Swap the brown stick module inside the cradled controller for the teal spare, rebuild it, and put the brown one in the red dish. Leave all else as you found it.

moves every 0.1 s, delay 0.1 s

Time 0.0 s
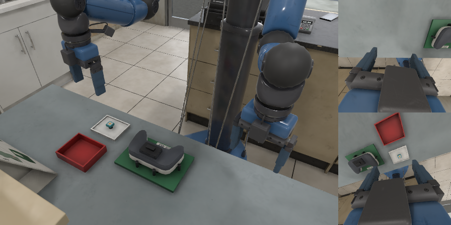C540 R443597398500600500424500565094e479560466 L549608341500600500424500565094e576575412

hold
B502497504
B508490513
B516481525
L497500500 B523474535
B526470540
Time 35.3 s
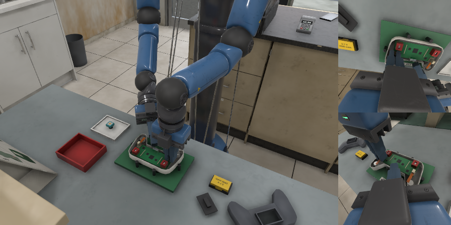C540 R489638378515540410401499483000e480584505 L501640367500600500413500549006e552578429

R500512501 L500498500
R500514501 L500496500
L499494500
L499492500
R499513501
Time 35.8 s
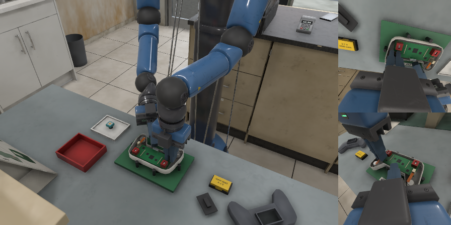C540 R489638378515538409401499483000e480584505 L501640367500600499413500549006e552578429

L500497499
hold
hold
hold
hold
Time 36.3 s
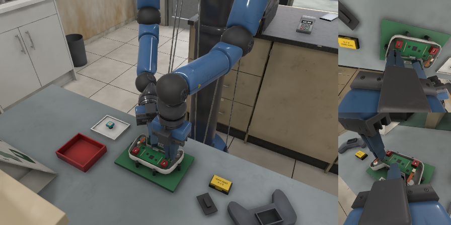C540 R489638378515538409401499483000e480584504 L502638367500600500413500549006e552578428

L499501497
L498502496
hold
hold
hold
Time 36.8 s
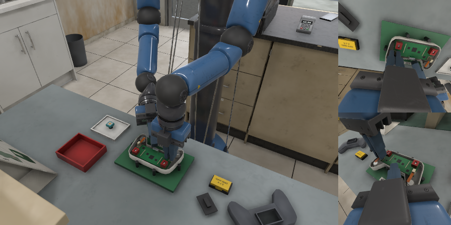C540 R489638378515538409401499483000e480584504 L501638367500600500413500549006e552578428

R499510501 L500496499
R499506501 L500490498
R500503501 L503488493
R500501501 L507489488
L514494478
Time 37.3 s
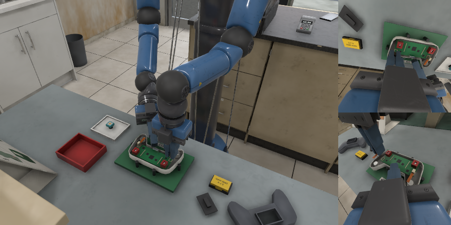C540 R489638378515540410401499483000e480584505 L503633364500600500413500549006e552577427

L520502471500501499500
L520511469
L518519473
L513525481
L507529488
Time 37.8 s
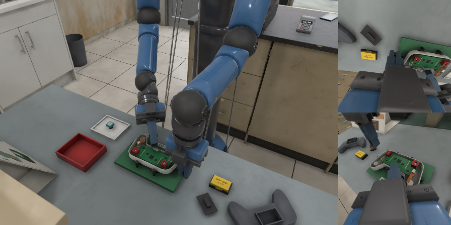C540 R489638378515540410401499483000e480584505 L512639350500600501413500550006e552574419

L503526495
L501519498
L500512500
L500507500500500501513
L500503500
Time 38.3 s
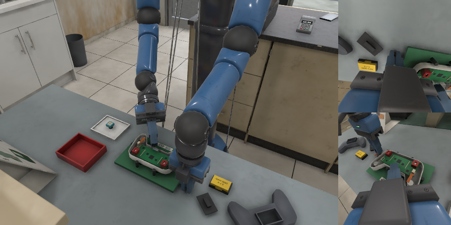C540 R489638378515540410401499483000e480584505 L513650348500600500413500550006e551572415

hold
hold
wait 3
L500500501
L500499502
L500499502
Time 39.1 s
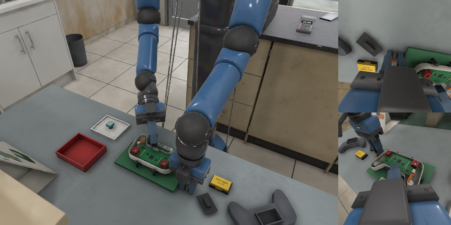C540 R489638378515540410401499483000e480584505 L513651348500600500413499550019e551573415

hold
hold
L500499500
L500494500
L500487500
L500476500
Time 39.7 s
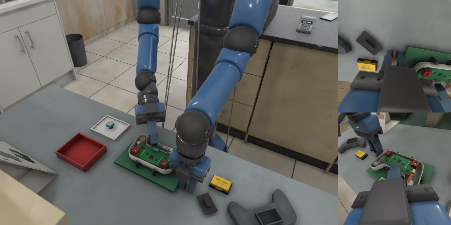C540 R489638378515540410401499483000e480584505 L513649348500600500413499550019e552573416

L500468500
L497468502
L493472506
L483479515
L473487523
